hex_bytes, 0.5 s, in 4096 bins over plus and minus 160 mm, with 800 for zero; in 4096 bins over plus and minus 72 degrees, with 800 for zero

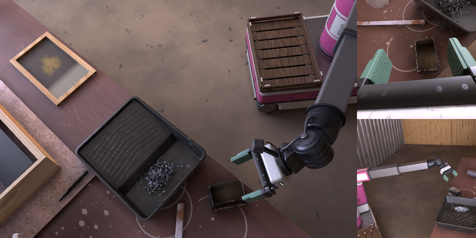R 77 786 226, -84 50 -20, -18 9 98, 94. Camera 953, -10 88 46, 99 11 0

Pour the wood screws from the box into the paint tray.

done
